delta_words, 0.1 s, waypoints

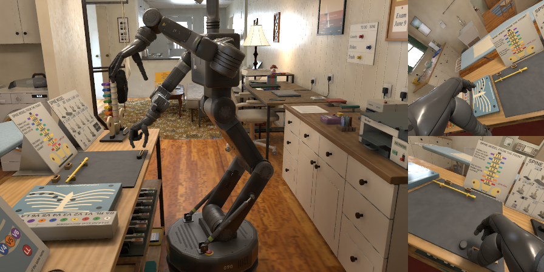R -317 470 1521, 1 94 -34, -100 1 -2, 20, tips 15 22 124, 15 71 126, 6 43 74, -10 40 66, -22 39 60. L -274 128 1243, 2 100 -4, 96 -1 29, 96, tips 15 12 123, 21 -106 124, 4 -106 125, -13 -107 122, -28 -104 102. Base. Camera 1297, 0 27 96, 100 2 0

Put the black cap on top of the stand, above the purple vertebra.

R right 1 down 1 near 1 tipaway 0 close 1t500500500i500500500m500500500r500500500l501499499 L right 0 tipaway 0 B500500500
